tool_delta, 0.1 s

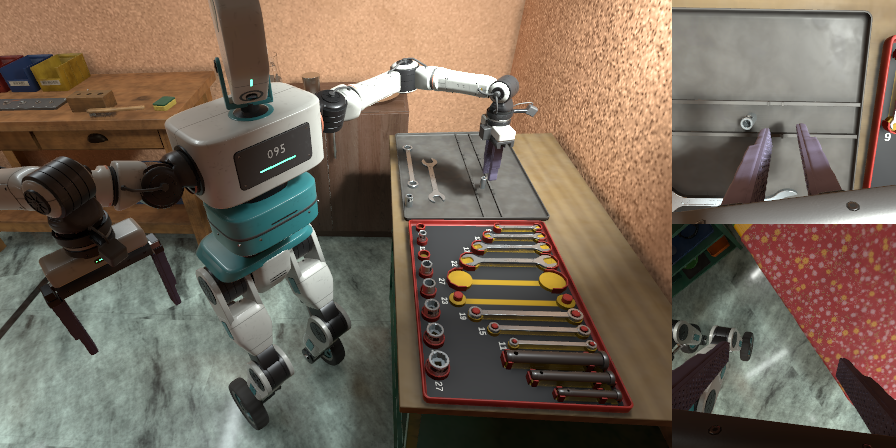R -359 529 433, 0 100 0, -74 0 -68, 128. L 429 693 1080, 4 100 0, 10 0 -99, 30. Base. Camera 787, -3 63 78, 100 5 0

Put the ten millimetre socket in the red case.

R500500500 L508458514501497499500 B500500500
